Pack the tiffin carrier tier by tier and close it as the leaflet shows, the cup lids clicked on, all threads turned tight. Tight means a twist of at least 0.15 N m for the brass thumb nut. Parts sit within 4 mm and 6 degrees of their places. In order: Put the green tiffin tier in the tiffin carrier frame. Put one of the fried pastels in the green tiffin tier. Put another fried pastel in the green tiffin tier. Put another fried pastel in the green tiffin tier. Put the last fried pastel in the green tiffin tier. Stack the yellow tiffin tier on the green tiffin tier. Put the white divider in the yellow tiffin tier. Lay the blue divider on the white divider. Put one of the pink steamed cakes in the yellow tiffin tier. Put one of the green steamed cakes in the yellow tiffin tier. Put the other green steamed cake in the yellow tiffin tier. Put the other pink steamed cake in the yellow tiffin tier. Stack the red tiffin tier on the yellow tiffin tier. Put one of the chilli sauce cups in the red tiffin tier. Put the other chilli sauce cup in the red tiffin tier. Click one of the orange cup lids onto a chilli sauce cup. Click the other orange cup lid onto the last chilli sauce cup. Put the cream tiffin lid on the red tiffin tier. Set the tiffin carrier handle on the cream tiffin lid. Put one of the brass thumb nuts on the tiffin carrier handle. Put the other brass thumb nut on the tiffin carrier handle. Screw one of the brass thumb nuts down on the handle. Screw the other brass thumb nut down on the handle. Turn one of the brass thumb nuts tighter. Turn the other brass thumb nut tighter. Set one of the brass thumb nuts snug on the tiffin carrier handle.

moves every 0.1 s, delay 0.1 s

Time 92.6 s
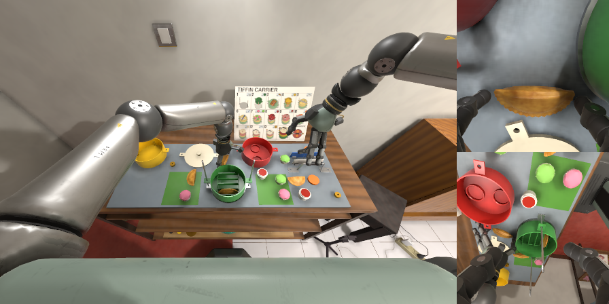C552 R559604344463593497525507403070t500455645i523602629m500543647r477603629e625524281 L492667366500600500461500408095t500557645i523399630m500444647r477398630e444563319 E500552

hold
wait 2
Lt500494500m500504500
L498500499t500493500m500505500
Lm500506500
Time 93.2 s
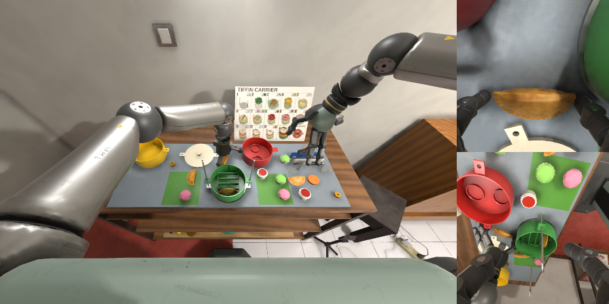C552 R559604344462593497525507403070t500455645i523602629m500543647r477603629e625524282 L493668366501600501461501408095t500557645i523399630m500444646r477398630e443564320 E500552

Lt500496500m500506500
Lt500498500m500506500
Lt500498500m500506500
Lt500498500m500506500
Lt500497500m500507501
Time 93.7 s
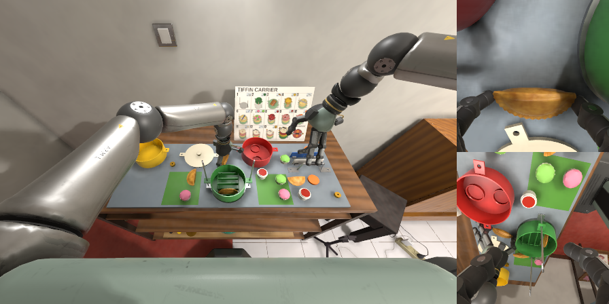C552 R559604344463593497525507403070t500455645i523602629m500543647r477603629e625524282 L492668366500600500461500408085t500552645i523399630m500450646r477398630e444564319 E500552

Lt500496500
Lt500500501m500503501
Lt500497501i500501500m500508501r500501501
L499500498i500503502m500508500r500504503
Lt500496500i500504503r500505504
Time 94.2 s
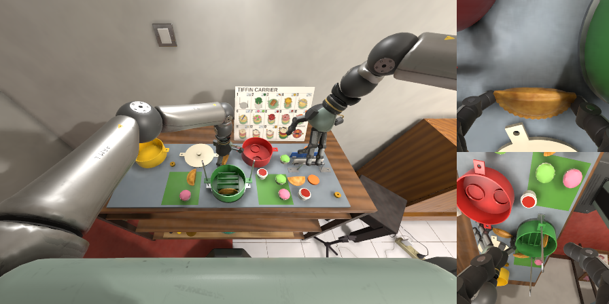C552 R559604344463593497525507403070t500455645i523602629m500543647r477603629e625524282 L493668366501600501461501408082t500551645i523399631m500452646r477398630e443564320 E500552

Li500502502m500508500r500505504
Lt500495500r500506505
Li500499499r500506504
hold
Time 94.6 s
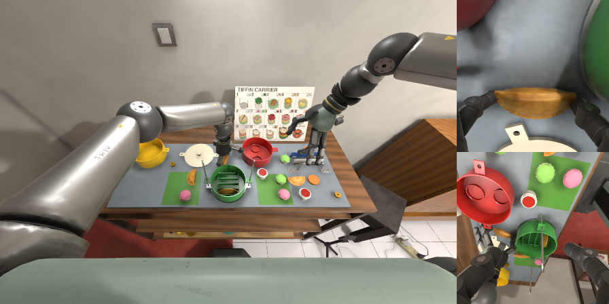C552 R559604344462593497525507403070t500455645i523602629m500543647r477603629e625524282 L493668366500600500461501408080t500551645i523406637m500453646r477404635e444564319 E500552

Lr500501500
Lr500503502
hold
hold
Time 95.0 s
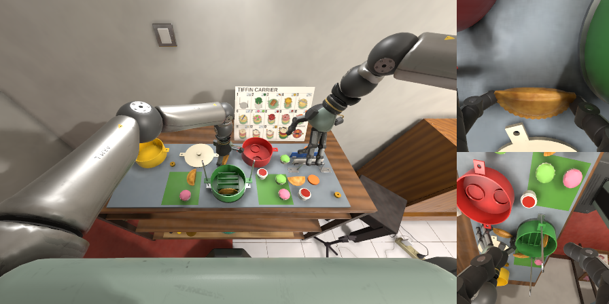C552 R559604344463593497525507403070t500455645i523602629m500543647r477603629e625524282 L493668366500600500461501408079t500550645i523409639m500453646r477409638e444564320 E500552

Rt500503500m500497500 L498494498
Rt500507500m500493500 L498486498500501500500
Rt500510500m500490500 L499473498501505499500e492481502
R498499499t500512500m500489500 L499462497502511497500e484472503
